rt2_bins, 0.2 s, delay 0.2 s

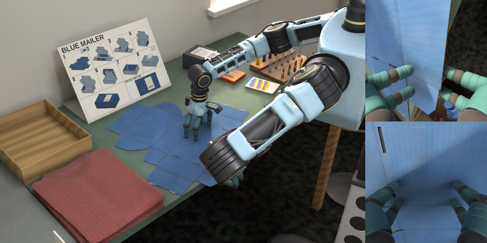R 507 3 816, 0 0 -100, -1 100 0, 87, tips 19 -52 131, 19 51 131, -19 53 131, -19 -52 131. L 347 166 791, 57 0 -82, -82 -1 -57, 33, tips 19 25 110, 19 -25 109, -19 -25 109, -19 25 109. Base. Camera -128 1197 1807, 41 -70 -58, -86 -51 0

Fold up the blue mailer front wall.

0 128 128 128 128 128 128 52 128 129 129 128 128 128 128 128 128 128 128 128 134 127 140 128 147 128 177 128 128 128 128 128 128 128 128 128 128 128 128 128 128 128
